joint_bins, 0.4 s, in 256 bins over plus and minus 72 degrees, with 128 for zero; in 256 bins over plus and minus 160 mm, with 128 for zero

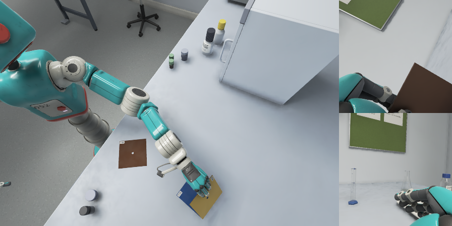R joints 31 50 -14 129 -124 41 -116, 378 -89 126, 30 84 -46, 91 -10 40, 63, tips 10 -8 81, 14 69 82, 3 70 83, -8 70 80, -19 69 68. L joints 67 50 -29 52 32 -30 11, 520 429 89, 55 33 -77, -75 -20 -63, 0, tips 10 -27 82, 14 -34 83, 3 -33 82, -9 -30 81, -17 -30 72. Torso joints 316. Camera 519 346 606, -45 12 -88, 29 96 -2

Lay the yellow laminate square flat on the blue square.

128 128 128 128 128 128 128 255 128 128 128 128 128 128 128 128 128 128 128 128 128 128 128 121 125 134 131 110 126 144 0 128 128 128 128 128 128 128 128 128 128 128 128 128 128 128 128
